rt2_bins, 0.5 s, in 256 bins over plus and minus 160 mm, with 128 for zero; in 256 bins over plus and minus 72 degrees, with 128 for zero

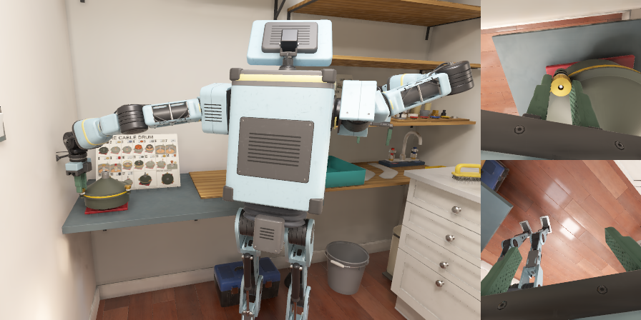R 326 -349 1117, 0 0 -100, 0 -100 0, 110. L -189 800 910, -1 -1 -100, 96 28 -1, 25. Base. Camera -1109 -191 1359, 92 30 -25, 31 -95 3

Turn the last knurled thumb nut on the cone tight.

0 128 128 128 128 128 128 0 129 128 128 127 127 28 226 128 128 128
